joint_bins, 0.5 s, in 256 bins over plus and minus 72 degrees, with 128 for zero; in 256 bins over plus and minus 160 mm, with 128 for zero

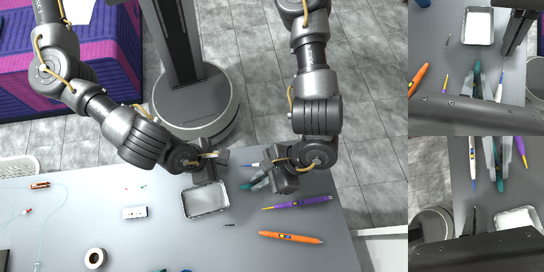R joints 76 4 -79 49 -66 4 -134, 646 17 15, 5 50 -86, 100 -9 0, 3. L joints 84 4 -116 26 -44 49 -147, 717 87 19, 4 -59 -81, -98 14 -14, 12. Torso joints 700. Camera 838 -17 699, -40 1 -92, 26 96 -10

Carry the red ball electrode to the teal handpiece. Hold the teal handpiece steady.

131 135 132 148 126 118 137 0 135 131 132 137 118 128 131 1 128
